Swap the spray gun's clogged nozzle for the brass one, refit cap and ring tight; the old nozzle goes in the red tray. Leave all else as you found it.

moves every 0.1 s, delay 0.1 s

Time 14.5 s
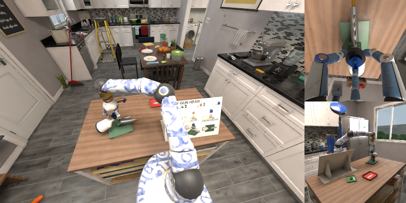C545 R433644362500600499488499401043t500471646i526515646m476515646e511579340 E490545

R500498500500443500500
R500498500500443500500e501511506
R500498500500456500500
R500498500500479500500
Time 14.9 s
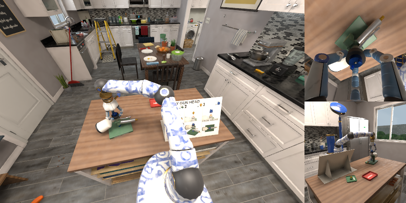C545 R433644361500600500574500432043t500471646i526516646m475514646e512585344 E490545

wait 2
Rt500519493i474484487m525486487
Rt500506498i491494497m509495497
Rt500499500i500501500m499500500
R500499500500503500500t500499500i501501500m499500500
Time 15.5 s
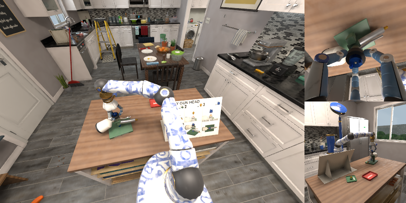C545 R433644361500600500580500440046t500470646i527516647m474515647e512585344 E490545

R500499500500514500500t500499500i501501500m499500500
R500499500500529500500t500498500i501501500m499500500
R500499500501543500500t500495500i503502500m495503500e500493496
R501500500501552500500
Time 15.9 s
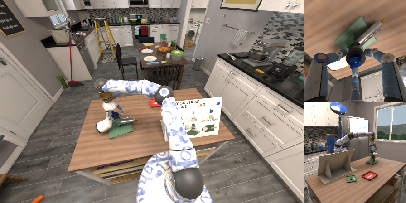C545 R433644362500600500551500414051t500467646i529518647m472516647e512583343 E490545

R501500499500556501500i503501500
R501499499500557501500e499489494
R501499500500557500500
R500500501500557500500t500499501
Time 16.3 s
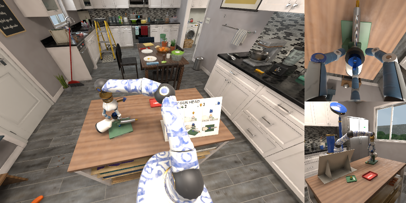C545 R433644361500600500479500402057t500464646i532519647m468519647e512579341 E490545

R500500500500556500500
R500500499500556500500e497490493
R500499500500557500500
R501500500500557500500
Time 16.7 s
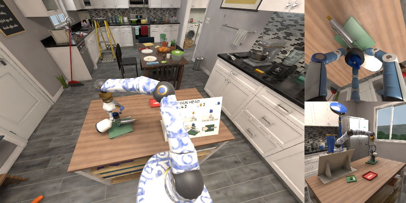C545 R433644361500600500408500462058t500463647i532519647m468519647e509572336 E490545

R500499500500557501500e496490491
R500499500500556501500
R501500500500556500500
R500500500500557500500
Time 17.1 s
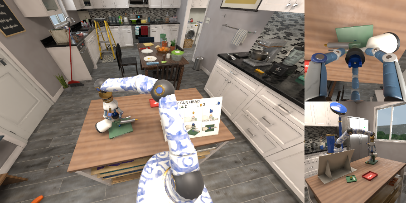C545 R433644361500600500411500545058t500463647i532519647m468519647e507567331 E490545

R500499500500557500500e495491491
R500499500500556500500
R501500500500557500500
R500500500501557500500e494492490
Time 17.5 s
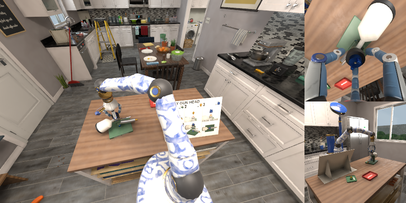C545 R433644361500600499476501597058t500463647i532519647m468519647e504564327 E490545

R500499500501556500500
R501500500500556500500
R500499500500557500500
R500499499501557500500e494495490
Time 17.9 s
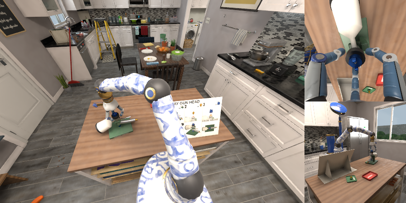C545 R433644361500600499558501581058t500463647i532519647m468519647e501561323 E490545

R500499500501556500500
R501500500501556500500
R500500500501557500500
R500500499500553500500
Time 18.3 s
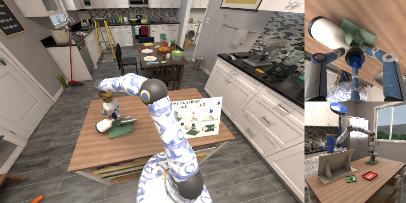C545 R433644361500600500598500520058t500463647i532519647m468519647e499559319 E490545

R500500500500533500500
hold
R500499500
hold
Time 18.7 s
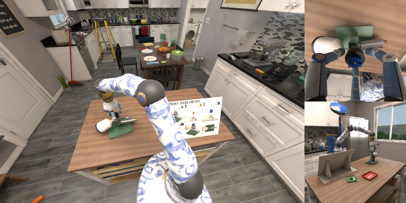C545 R433644361500600500598500480058t500463647i532519647m468519647e496558316 E490545

R500499500500500500500
R500500500
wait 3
Rt500506500i495497500m505497500
hold
Rt500506500i495497500m505497500
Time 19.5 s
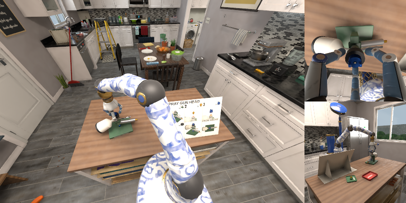C545 R433644361500600500598500480050t500467647i529517647m471517647e496558316 E490545

Rt500506500i495497500m505497500
Rt500501500i495497500m505497500
Rt500503499i498498499m502499499
Rt500513495i486491494m514492494
Rt500523490i474485486m525485486
Rt500529486i467481479m533481480
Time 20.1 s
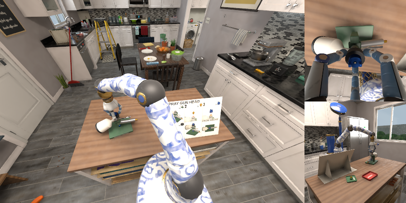C545 R433644361500600500598500480044t500470647i526515647m475515646e496558316 E490545

hold
R501499499500492500500i468481480
R501498500500479500500e506501505
R501498500500464500500
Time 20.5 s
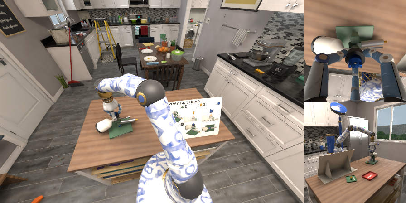C545 R433644361500600500599500489042t500471646i525515646m476515646e497558317 E490545

R501499500500452500500
R501499500500445500500
R501499500500443500500e509505511
R500499500499443500500
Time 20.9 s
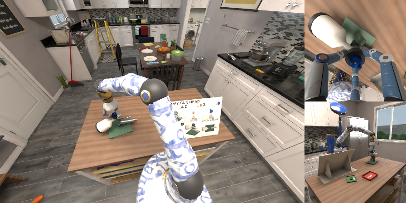C545 R433644361500600500587500549042t500471646i525515646m476515646e499559320 E490545

R500499500499443500500
R500499499500443500500
R500499499500443500500e509507512
R500499500499443500500
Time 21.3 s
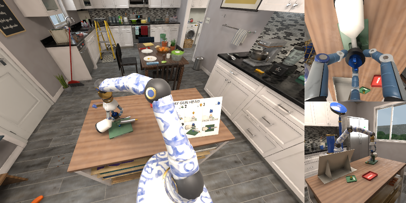C545 R433644361500600501509499600042t500471646i525515646m475515646e504563326 E490545

R500499500499443500500
R500499499499443500500
R500499499499443500500e507510511
R500499499500443500500
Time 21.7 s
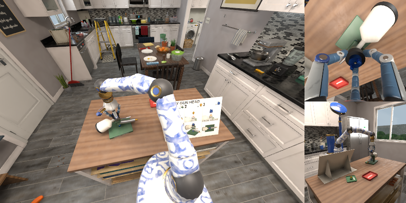C545 R433644361500600500430500572042t500471646i525515646m475515646e507566330 E490545

R500499499500444500500
R500499499500444499500e505512512
R500499499499443499500
R500499499499443500500
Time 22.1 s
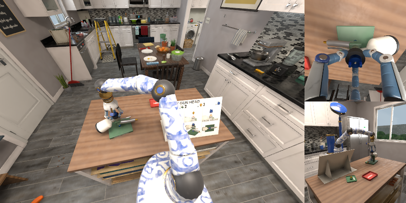C545 R433644361500600500400500494042t500471646i525515646m475515646e509571335 E490545

R500499498500443500500e504512509
R500499498500443499500
R500499499500443499500
R500499499500443500500e503512508
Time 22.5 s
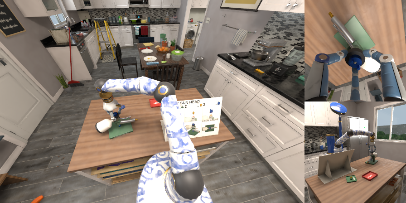C545 R433644361500600500431500428042t500471646i525515646m475514646e511575338 E490545

R501499498500443500500
R500499499500443500500e502512508
R500499499500443499500
R501499499500443499500e501512506
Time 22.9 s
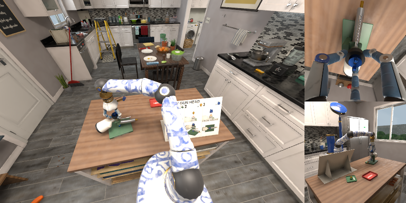C545 R433644361499600499521500402042t500471646i525515646m475515646e512581342 E490545

R501499499501443500500
R501499499500456500500
R500499499500479500500
hold
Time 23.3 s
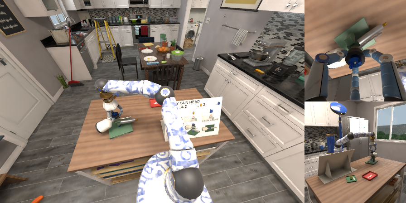C545 R433644361500600500580500439042t500471646i525515646m476515646e513585344 E490545

hold
Rt500521492i475485487m525485487
Rt500507498i491494497m509494497
Rt500499500i500501500m499500500
R501499499500502500500i501501500m499501500
R500499500500514500500t500499500i501501500m499501500e500500500
